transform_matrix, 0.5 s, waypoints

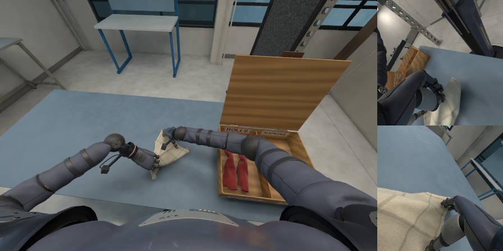R 507 116 13, 1 1 -100, 71 70 1, 96, tips 15 -13 123, 21 108 123, 4 108 125, -13 106 122, -28 104 103. L 329 185 83, 18 -10 -98, 48 88 0, 0, tips 16 -45 122, 20 -57 126, 4 -53 124, -12 -50 122, -28 -52 109. Base. Head 0 54. Camera 123 0 716, 58 0 -81, 0 -100 0
right matrix: -0.701 0.713 0.011 0.507 0.713 0.701 0.007 0.116 -0.002 0.013 -1.000 0.013; gripper: 0.096; thumb: 0.015 -0.013 0.123; index: 0.021 0.108 0.123; middle: 0.004 0.108 0.125; ring: -0.013 0.106 0.122; little: -0.028 0.104 0.103
left matrix: -0.859 0.479 0.183 0.329 0.469 0.878 -0.099 0.185 -0.208 0.001 -0.978 0.083; gripper: 0.000; thumb: 0.016 -0.045 0.122; index: 0.020 -0.057 0.126; middle: 0.004 -0.053 0.124; ring: -0.012 -0.050 0.122; little: -0.028 -0.052 0.109
base: 0.000 0.000 0.000
head: 0.000 0.948

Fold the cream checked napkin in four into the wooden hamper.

right matrix: -0.700 0.714 0.007 0.505 0.714 0.700 0.013 0.111 0.004 0.014 -1.000 0.037; gripper: 0.076; thumb: 0.015 0.001 0.124; index: 0.021 0.092 0.125; middle: 0.004 0.093 0.126; ring: -0.013 0.094 0.122; little: -0.028 0.095 0.108
left matrix: -0.859 0.479 0.183 0.329 0.469 0.878 -0.099 0.185 -0.208 0.001 -0.978 0.084; thumb: 0.017 -0.056 0.117; index: 0.020 -0.046 0.122; middle: 0.004 -0.050 0.123
head: -0.002 0.948
